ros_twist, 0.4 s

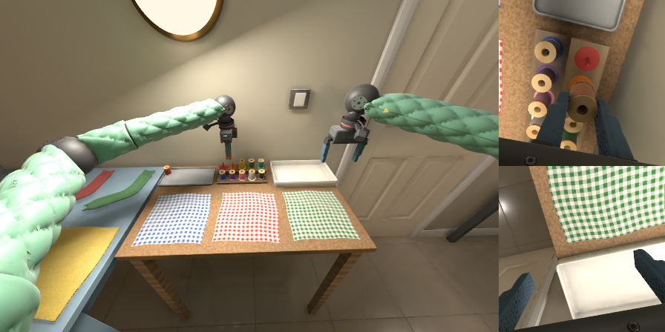R 656 -360 194, 0 0 -100, 0 100 0, 110. L 834 65 130, 0 0 -100, 100 -1 0, 29. Base. Camera 151 -7 532, 81 -3 -58, -4 -100 0

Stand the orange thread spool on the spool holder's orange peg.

right_twist: {linear: {x: 0.000, y: 0.000, z: 0.000}, angular: {x: 0.00, y: 0.00, z: 0.00}}
right_gripper: {position: 0.110}
left_twist: {linear: {x: -0.001, y: -0.027, z: -0.026}, angular: {x: 0.00, y: 0.00, z: 0.00}}
left_gripper: {position: 0.022}
cmd_vel: {linear: {x: 0.000, y: 0.000}, angular: {z: 0.000}}
